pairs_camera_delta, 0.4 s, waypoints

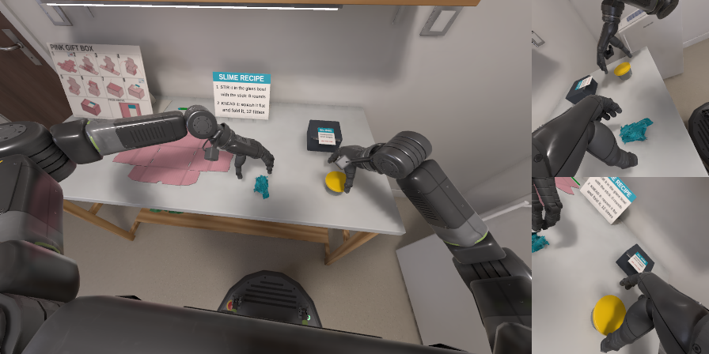R 232 -10 560, 1 59 81, -14 -80 58, 96, tips 15 -12 123, 24 106 124, 6 106 125, -10 40 66, -22 39 60. L -36 -15 569, 9 67 74, -97 21 -8, 80, tips 15 1 125, 21 -94 125, 4 -94 125, -13 -94 122, -28 -94 107. Base. Head 7 50. Camera 1332, -1 -58 -81

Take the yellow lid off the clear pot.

R: position x=+0 y=+0 z=+0 grip=-1 thumb thumb_x=+0 thumb_y=+0 thumb_z=+0 index index_x=+0 index_y=+1 index_z=+0 middle middle_x=+0 middle_y=+0 middle_z=+0 ring ring_x=+0 ring_y=+0 ring_z=+0 little little_x=+0 little_y=+0 little_z=+0 | L: position x=-25 y=-2 z=-14 rotation rx=-9.9 ry=-11.0 rz=-22.9 thumb thumb_x=+0 thumb_y=+0 thumb_z=+0 index index_x=+0 index_y=+0 index_z=+0 middle middle_x=+0 middle_y=+1 middle_z=+0 ring ring_x=+0 ring_y=+0 ring_z=+0 little little_x=+0 little_y=-1 little_z=+0 | base forward=+0 left=+0 turn_left=+0.0
